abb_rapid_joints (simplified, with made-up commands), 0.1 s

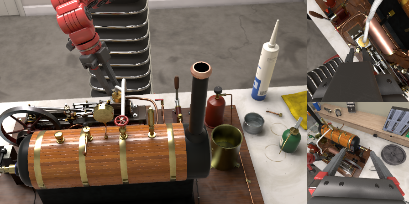R joints 63 25 -32 14 21 -34 156, 749 -206 1315, 60 51 -62, 54 -83 -16, 80. L joints 6 14 -29 20 -74 -39 59, 617 108 1060, 15 34 -93, 91 -42 -1, 25. Torso joints 841. Camera 1370 286 1782, -69 -5 -72, -5 100 -3
T_ROB_R: MoveAbsJ [63.5,24.6,-31.6,14.4,20.6,-33.5,156.3], v10, fine, tool0;
T_ROB_R: g_MoveTo 80.0;
T_ROB_L: MoveAbsJ [5.9,14.2,-28.8,19.6,-73.6,-38.8,58.7], v10, fine, tool0;
T_ROB_L: g_MoveTo 24.9;
Set_torso [840.7];

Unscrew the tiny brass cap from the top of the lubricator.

T_ROB_R: MoveAbsJ [63.4,24.6,-31.5,14.3,20.8,-33.5,156.3], v10, fine, tool0;
T_ROB_L: MoveAbsJ [6.2,14.2,-29.0,19.5,-73.6,-38.8,60.3], v20, fine, tool0;
